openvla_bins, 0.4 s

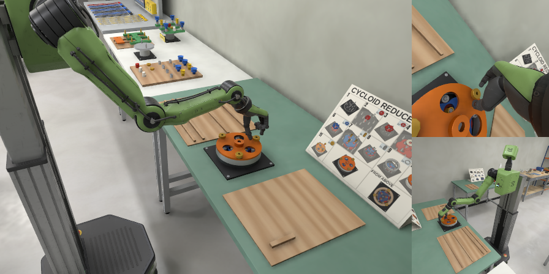R 190 -11 1162, 13 91 40, 84 -31 43, 24, tips 15 20 124, 16 73 125, 6 44 74, -10 41 66. Base. Camera 1570, 2 -83 -56

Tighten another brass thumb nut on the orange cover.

128 135 133 109 110 100 63 128 128 128 128 128 128 128 128 128 128 128 128 128 128 128
